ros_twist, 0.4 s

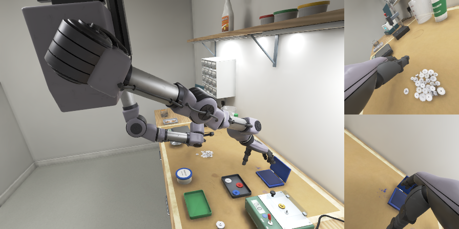R 619 71 984, 0 0 -100, 100 0 0, 96, tips 15 -12 123, 26 105 124, 5 106 125, -16 106 122, -40 102 103. L 400 333 931, 0 1 -100, -7 -100 -1, 35, tips 68 -89 84, 30 -138 102, 5 -139 115, -17 -117 117, -37 -89 105. Base. Camera 167 -636 1545, 9 93 -35, 99 -14 -10

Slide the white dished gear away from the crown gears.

right_twist: {linear: {x: 0.000, y: 0.000, z: 0.000}, angular: {x: 0.00, y: 0.00, z: 0.00}}
right_gripper: {position: 0.096}
right_thumb: {thumb_x: 0.000, thumb_y: 0.000, thumb_z: 0.000}
right_index: {index_x: 0.000, index_y: 0.000, index_z: 0.000}
right_middle: {middle_x: 0.000, middle_y: 0.000, middle_z: 0.000}
right_ring: {ring_x: 0.000, ring_y: 0.000, ring_z: 0.000}
right_little: {little_x: 0.000, little_y: 0.000, little_z: 0.000}
left_twist: {linear: {x: 0.000, y: 0.000, z: 0.000}, angular: {x: 0.00, y: 0.00, z: 0.00}}
left_gripper: {position: 0.002}
left_thumb: {thumb_x: 0.000, thumb_y: 0.050, thumb_z: 0.026}
left_index: {index_x: -0.012, index_y: 0.120, index_z: 0.073}
left_middle: {middle_x: 0.000, middle_y: 0.147, middle_z: 0.047}
left_ring: {ring_x: 0.007, ring_y: 0.082, ring_z: 0.038}
left_little: {little_x: 0.008, little_y: 0.035, little_z: 0.026}
cmd_vel: {linear: {x: 0.000, y: 0.000}, angular: {z: 0.000}}
